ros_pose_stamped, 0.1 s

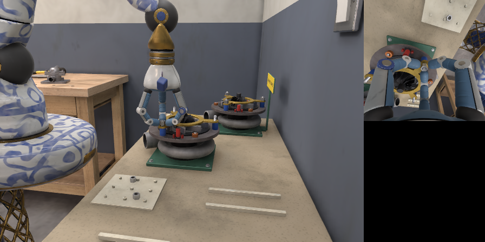R 414 68 113, -1 0 -100, -96 27 1, 18, tips 0 -17 133, 15 9 133, -15 8 133. Base. Camera 580 -574 317, -17 94 -28, 98 18 1
pose: {position: {x: 0.4144, y: 0.0681, z: 0.1134}, orientation: {x: 0.605, y: -0.796, z: -0.002, w: 0.003}}
gripper: {position: 0.0181}
thumb: {thumb_x: 0.0000, thumb_y: -0.0174, thumb_z: 0.1328}
index: {index_x: 0.0146, index_y: 0.0087, index_z: 0.1327}
middle: {middle_x: -0.0147, middle_y: 0.0082, middle_z: 0.1332}
base: {forward: 0.0000, left: 0.0000, turn_left: 0.000}

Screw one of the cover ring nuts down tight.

pose: {position: {x: 0.4144, y: 0.0682, z: 0.1142}, orientation: {x: 0.598, y: -0.802, z: -0.002, w: 0.003}}
gripper: {position: 0.0115}
thumb: {thumb_x: 0.0000, thumb_y: -0.0134, thumb_z: 0.1328}
index: {index_x: 0.0116, index_y: 0.0062, index_z: 0.1327}
middle: {middle_x: -0.0107, middle_y: 0.0057, middle_z: 0.1332}
base: {forward: 0.0001, left: -0.0001, turn_left: 0.000}
